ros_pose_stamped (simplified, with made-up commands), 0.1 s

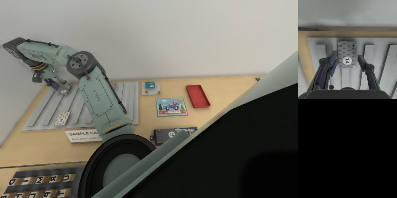R 878 191 846, 0 0 -100, -50 -87 0, 60. Base. Head -33 55. Camera 216 -39 1323, 47 -31 -82, -55 -83 0
pose: {position: {x: 0.8778, y: 0.1914, z: 0.8464}, orientation: {x: -0.966, y: 0.257, z: 0.001, w: 0.000}}
gripper: {position: 0.0600}
base: {forward: 0.0000, left: 0.0000, turn_left: 0.000}
head: {pan: -0.583, tilt: 0.968}

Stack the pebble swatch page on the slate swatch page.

pose: {position: {x: 0.8786, y: 0.1908, z: 0.8434}, orientation: {x: -0.966, y: 0.257, z: 0.001, w: 0.000}}
base: {forward: -0.0001, left: 0.0001, turn_left: 0.000}
